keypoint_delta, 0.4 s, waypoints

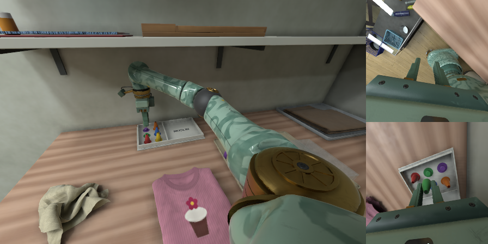R -165 335 558, 1 100 -2, -16 2 99, 21. L -330 291 -130, 0 100 0, 77 0 64, 34. Base. Head -60 31. Camera 424, 0 52 86, 100 0 0

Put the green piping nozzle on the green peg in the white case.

R493498502497501511500500495 L501500500 B500500500
